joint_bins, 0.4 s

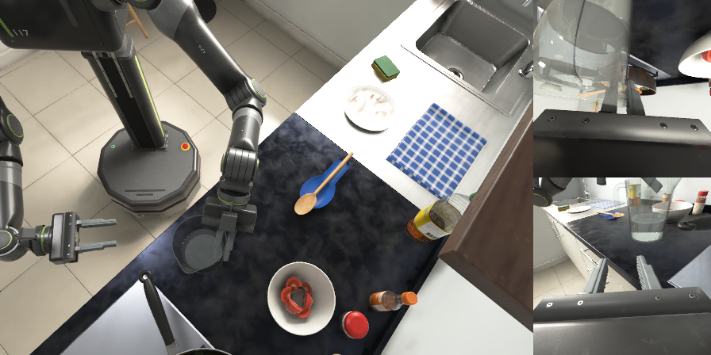R joints 44 -9 46 78 -81 90, 587 134 995, -13 98 -17, 99 13 0, 43. L joints 25 44 93 51 -66 -1, 660 402 1061, 74 -19 -64, 20 98 -7, 11. Torso joints 800. Camera 796 419 1779, -41 12 -91, 6 99 10

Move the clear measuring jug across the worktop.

128 128 128 128 128 128 99 114 116 170 60 104 205 0 128
